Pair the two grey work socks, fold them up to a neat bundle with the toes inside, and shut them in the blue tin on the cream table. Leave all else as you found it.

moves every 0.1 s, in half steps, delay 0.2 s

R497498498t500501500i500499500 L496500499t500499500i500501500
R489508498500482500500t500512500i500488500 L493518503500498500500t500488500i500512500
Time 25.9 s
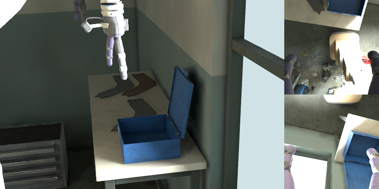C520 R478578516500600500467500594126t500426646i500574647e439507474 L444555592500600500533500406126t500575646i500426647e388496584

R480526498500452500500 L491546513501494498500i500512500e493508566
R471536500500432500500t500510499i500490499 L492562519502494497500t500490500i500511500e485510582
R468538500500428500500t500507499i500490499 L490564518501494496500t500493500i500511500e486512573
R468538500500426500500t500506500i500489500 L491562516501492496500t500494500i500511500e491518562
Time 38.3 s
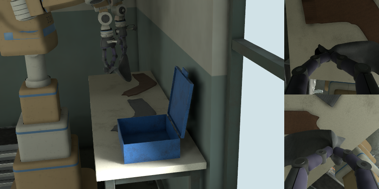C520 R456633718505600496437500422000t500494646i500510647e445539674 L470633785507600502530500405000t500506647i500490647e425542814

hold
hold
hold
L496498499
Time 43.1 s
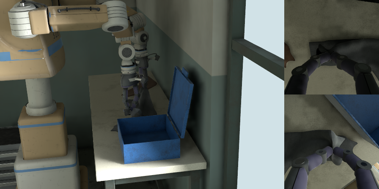C520 R481656627504600496437499422000t500494646i500510647e472555587 L494656697505600501530500405000t500506647i500490647e451557722

R466554493507498505500 L468554514498498506500
R474542492504498505500t500533476i500452461 L478540511498498506500t500467475i500548461
R485522494t500521485i500464475 L484522509t500478484i500536475
R492502497502500501500t500497497i500493494 L492502504t500503496i500507494
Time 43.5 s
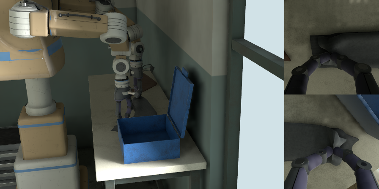C520 R473670626500600499439499421000t500494646i500510647e471565585 L487670700500600500532500405000t500506646i500490647e450565724

Rt500479500i500517500 L496492502t500521500i500483500
R497492498t500477501i500522501 L497490501t500523501i500477501
R497492498t500480501i500523502 L497492501t500520501i500477502
R497492498t500493500i500511500 L497492501t500507500i500490500
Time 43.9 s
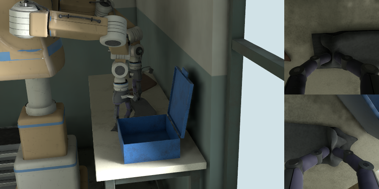C520 R473669626500600500439500421026t500477646i500519646e471565584 L486669701500600500532500405026t500523646i500481646e450565725

R497492498i500503500 L496492502i500497500
R495492497t500501500 Lt500499500
Ri500499500 L496494502t500499500
R498494496 L496492502i500501500
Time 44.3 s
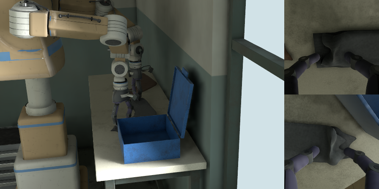C520 R472668626500600500439500421043t500470646i500530647e471564583 L486668701500600500532500405043t500530646i500470646e450565726

R498492496 L496492502
hold
R497496498 L497494501
hold
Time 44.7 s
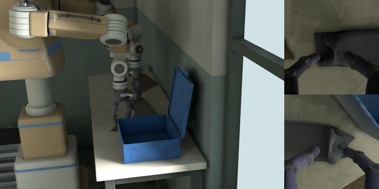C520 R472667625500600500439500421043t500470646i500529646e472564583 L486667702500600500532500405042t500530646i500471646e450564726

hold
hold
R498510499 L497512501
R497524501 L497524501
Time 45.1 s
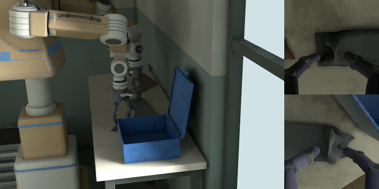C520 R472667625500600500439500421042t500470646i500529646e472564583 L486667702500600500532500405042t500530646i500471646e450564726

R497526501 L497526501
R497518501501500498500t500505500i500495500 L498518499500502500500t500496500i500505500
R500508500 L498508496
R501502503t500505500i500495500 L499500494t500496500i500505500
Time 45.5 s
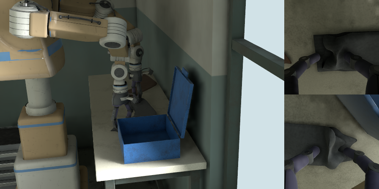C520 R472672626500600500439500421040t500471646i500528646e471567584 L486672702500600500531500405041t500529646i500472646e449568724

R501500503t500504500i500495500 L498500496t500496500i500505500
R501500503t500504500i500495500 L498500496t500496500
R501500503t500504500i500495500 L499500494t500496500i500504500
R501500503t500504500i500495500 L499500494t500496500i500504500
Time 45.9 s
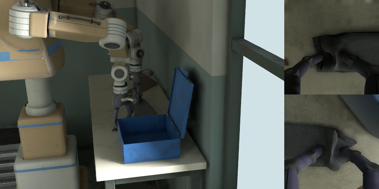C520 R473673626500600501439501421029t500477646i500522647e470568585 L487673701500600500531500405030t500524646i500478646e450568723

R501500503t500504500i500495500 L498500496t500496500i500504500
R501500503t500504500i500495500 L498500496i500504500
R501500503t500504501i500495500 L498500496t500502500i500504500
Rt500504501i500495500 L498500496t500503501i500504501
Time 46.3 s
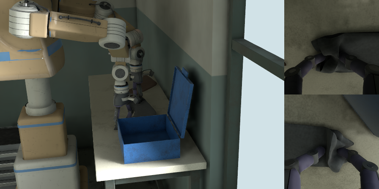C520 R474673628501600501439501421019t500481645i500517647e470568586 L487673700500600500531500405021t500520645i500482646e450568722

R499500502t500504500i500495500 L499500494i500504500
R501500503t500505500i500495500 L497500493i500505500
R501500503t500505500i500495500 L497500493i500505500
R501500503t500504500i500494500 L497500493i500505500
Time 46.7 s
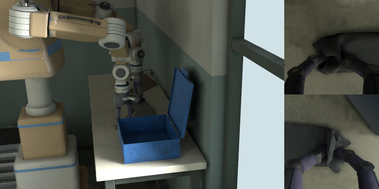C520 R474672628501600501439501421008t500486646i500511647e470568586 L487673699500600500531500405017t500520645i500486647e450568721

R502500501t500505500i500494499 L498500492i500505500
R500500500t500505500i500493499 Li500505500
R500500500t500503500i500497499 L496500495i500506500
R498502499t500513494i500477489 Li500506500
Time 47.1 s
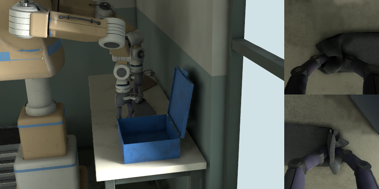C520 R475672629500600501439501421003t500490646i500510648e470568587 L488673698500600500531500405013t500521645i500491647e450569720

Rt500525485i500460473 Li500506500
Rt500534476i500450458 Lt500500501i500502499
Ri500451459 Lt500486496i500520489
Lt500473488i500536474
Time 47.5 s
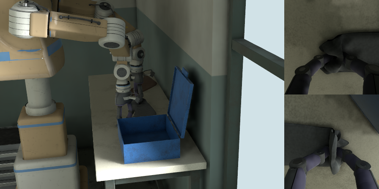C520 R475672629500600501439501421001t500492646i500509648e470568587 L488672698500600500531500405009t500521646i500496647e450568720

Lt500466480i500543461
R500494500 Lt500467481
R504472508 Li500542462
R512448518501498498500 Lt500469482
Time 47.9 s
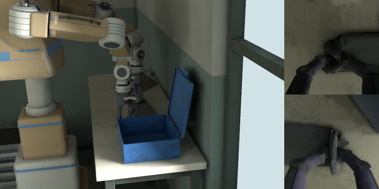C520 R476672630500600500439500421001t500492646i500509647e470567588 L488673697500600500531500405001t500517645i500499645e450569719

R521434529508492496500
R526436540512486494500
R534444553512484494500
R537462559512484494500 L497496501
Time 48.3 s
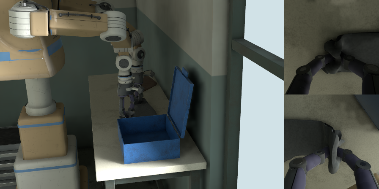C520 R480660636503600505443506418001t500492646i500509647e471559588 L488673697500600500531500405001t500517645i500499645e450569719

R539482571513484492500 L499484494
R534506570513486492500 L501472488
R529526567516486491500 L500466486
R525540556516484491500 L500466486
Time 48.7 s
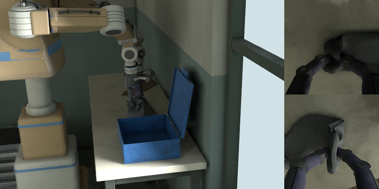C520 R488657650506599514453516413000t500492646i500509647e469559596 L488670696500600500531500405001t500517645i500499645e451567719

R517544539514484490500 L500464486
R508538523511486491500t500532478i500453462 L500470486
R503520509t500520487i500466477 L498480492
R499502502t500501497i500493494
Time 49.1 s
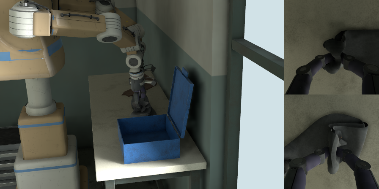C520 R493665660509597524465526410000t500492646i500509647e465567601 L489664694500600500531500405001t500517645i500499645e451563719

Rt500490500i500509499
R497496498t500489501i500512500
Rt500489501i500513501 L498498499
Rt500496501i500506501
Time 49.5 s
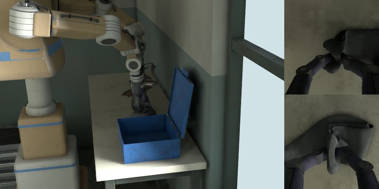C520 R493666661510596525466527410014t500483645i500514646e465567601 L489663693500600500531500405001t500517645i500499645e451562719

Rt500501500i500501500
Rt500502500
Ri500499500
R495496497
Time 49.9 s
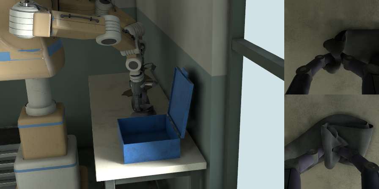C520 R493666661510596525465527410023t500480646i500520646e465567601 L489663693500600500531500405001t500517645i500499645e451562719

hold
hold
R498482496t500497500i500503500
R496466495t500489500i500511500
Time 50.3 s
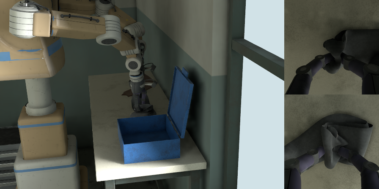C520 R493666661510596525465527410022t500480646i500519646e465567601 L489663693500600500531500405001t500517645i500499645e451562719

R496456492502504501500
R492456487501512503500 L496494495501502498500
R488456479497522505500 L503480475501512496500
R482454470495530507500 L509464452500522490500
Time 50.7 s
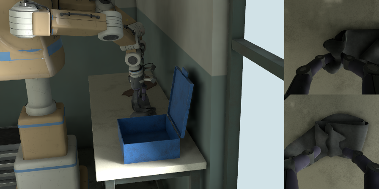C520 R492658659511596525462528412042t500470646i500529646e468562597 L489663693500600500530500405001t500517645i500499645e451562719

R478460458494534508500 L511456435501530488500
R475466451494534508500 L513458424501532488500
R472474449494534508500 L512470416499530487500
R473478447494534508500 L509482414499530487500
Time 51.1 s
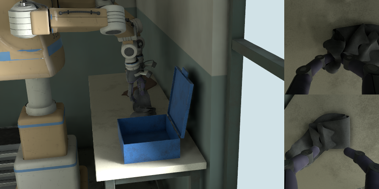C520 R488650651511597519441522423044t500469646i500530646e471556590 L492655680507600500511499401001t500517645i500499645e453557712

R471478446494536508500 L501498413499530487500
R470478448494536508500 L494514413499530487500
R470480448494534508500 L486532425499530487500
R470478448494534508500 L479542435499532487500e490542462
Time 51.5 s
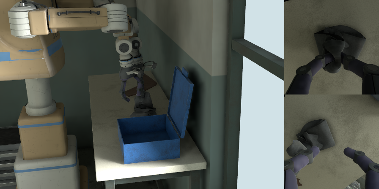C520 R483646640510599513422516440044t500469646i500530646e473554582 L494655662516599497489498401001t500517645i500499645e452557700

R470478448494534508500 L477544452499532487500e491548482
R470478448494534508500 L479536466499528487500i500541463e492544497
R471478451494534508500e500472471 L489518485500518493500t500476488i500531476e494526501
R472480449494536508500e499466473 L495500497t500490497i500505494e498512503
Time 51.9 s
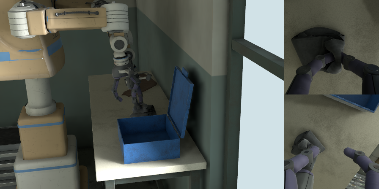C520 R476641627507599507407509464044t500469646i500530646e474552574 L490665650524597492466501406001t500517645i500499645e450566695

R472478449494536508500e499470470 Lt500501501i500485501
R470478448494536508500e497470469 Lt500503502i500482502
R472480449494534508500e497472466 Lt500505502i500482502
R472480452494532508500e496474468 Li500491501
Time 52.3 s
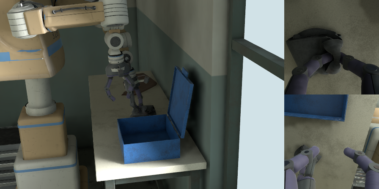C520 R471638617504600503401504487044t500469646i500530646e473545568 L490665650524597492464501407013t500517645i500488646e450567695

R480486472495520507500e498482479 Lt500501500i500498500
hold
R497498501 Li500502500
hold
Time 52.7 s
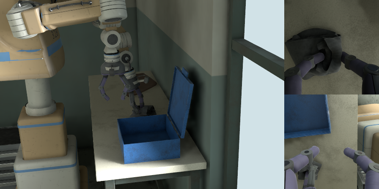C520 R467635610500600501400500502044t500469646i500530646e473541563 L490665650524597492464501407024t500520646i500480647e450567695

hold
hold
R498498503
R498498506
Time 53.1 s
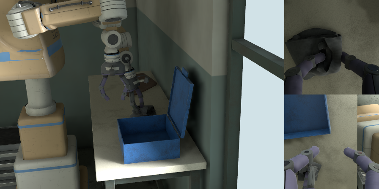C520 R468635610500600500400500502044t500469646i500530646e473541563 L490664650524597492464501407022t500520646i500481647e450567695

hold
hold
hold
hold
